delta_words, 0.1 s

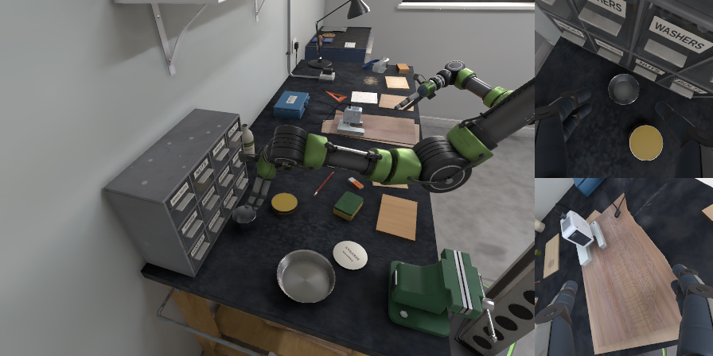R 583 595 1157, -66 74 13, 57 39 72, 126, tips 0 -75 146, 12 74 147, -12 74 147. L -69 550 582, -44 90 -1, -3 0 100, 89, tips 0 53 146, 12 -53 147, -12 -53 147. Camera 697, -3 65 76, 100 5 0

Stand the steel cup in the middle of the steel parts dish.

R right 0 tipaway 0 L right 1 down 25 open 1t500500500i500500500m500500500
